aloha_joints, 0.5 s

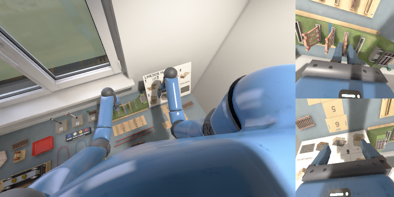R joints 14 8 106 0 -114 -14, 460 -309 193, 0 0 -100, 0 100 0, 94. L joints -18 18 76 0 -94 20, 524 73 103, 0 0 -100, -4 100 0, 20. Torso joints 771. Base. Camera 92 -24 919, 45 -18 -87, -36 -93 0
[-0.313, 0.312, 1.329, -0.002, -1.640, 0.355, 0.22, 0.241, 0.138, 1.853, 0.000, -1.991, -0.241, 1.00, 0.771, 0.000, 0.000, 0.000]

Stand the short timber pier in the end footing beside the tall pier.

[-0.315, 0.303, 1.395, -0.002, -1.695, 0.353, 0.22, 0.241, 0.137, 1.854, 0.000, -1.992, -0.241, 1.00, 0.771, 0.000, 0.000, 0.000]
